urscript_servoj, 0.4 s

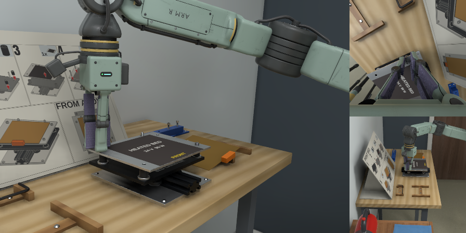R joints -43 106 -88 54 -78 100 -4, 438 615 83, 0 0 -100, 97 22 1, 13. Torso joints 585. Base. Camera -159 628 259, 95 -24 -21, -23 -97 5
servoj([-0.7479, 1.8553, -1.5444, 0.9477, -1.3579, 1.7526, -0.0774])
rq_move(228)
set_torso([0.585])
set_base([0.000, 0.000, 0.0000])

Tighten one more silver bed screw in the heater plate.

servoj([-0.7384, 1.8379, -1.5051, 0.9766, -1.3871, 1.7699, -0.8964])
set_base([0.000, 0.000, -0.0001])
